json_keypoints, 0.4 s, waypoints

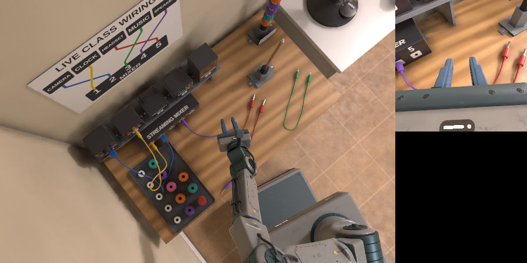R 587 137 92, 79 -23 -57, -27 -96 1, 28. Camera 456 333 1206, 13 -7 -99, -45 -89 0
{"arm": {"points": [492.7, 164.1, 161.1, 593.9, 159.9, 92.3, 580.6, 113.5, 92.6]}}

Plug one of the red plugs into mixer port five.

{"arm": {"points": [495.2, 114.9, 151.5, 585.4, 69.1, 82.6, 553.9, 32.4, 82.7]}}
